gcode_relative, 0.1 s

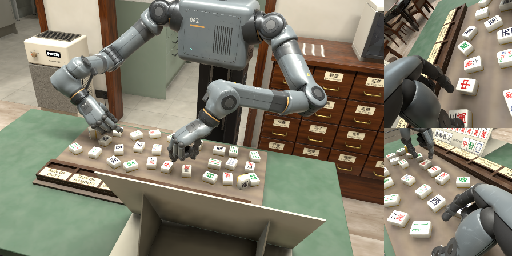R 499 -197 67, -52 39 -76, 72 68 -14, 27, tips 17 16 124, 26 75 125, 6 44 74, -13 40 67. L 566 87 69, 0 -3 -100, -73 68 -2, 27, tips 17 -17 124, 26 -76 125, 6 -44 75, -13 -40 66. Base. Camera 1302 377 675, -79 -29 -53, -37 93 5

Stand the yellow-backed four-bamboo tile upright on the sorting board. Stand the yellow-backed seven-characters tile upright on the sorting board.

T1 G91 G1 X-2.2 Y8.2 Z0.5 A-0.3 B-0.9 C0.2 S27.3
T2 G91 G1 X0.0 Y-17.1 Z0.2 A2.2 B-2.8 C-1.3 S26.6
